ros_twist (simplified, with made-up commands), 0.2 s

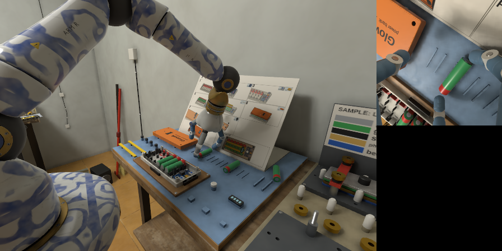R 538 134 901, -7 36 -93, 16 -92 -37, 87, tips 0 -51 147, 45 26 147, -44 26 146. Base. Camera 197 -349 1184, 48 81 -33, 86 -51 -1

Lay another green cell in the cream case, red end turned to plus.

twist: {linear: {x: -0.001, y: -0.002, z: -0.018}, angular: {x: 0.00, y: 0.00, z: 0.00}}
gripper: {position: 0.087}
thumb: {thumb_x: 0.000, thumb_y: 0.000, thumb_z: 0.000}
index: {index_x: 0.000, index_y: 0.000, index_z: 0.000}
middle: {middle_x: 0.000, middle_y: 0.000, middle_z: 0.000}
cmd_vel: {linear: {x: 0.000, y: 0.000}, angular: {z: 0.00}}
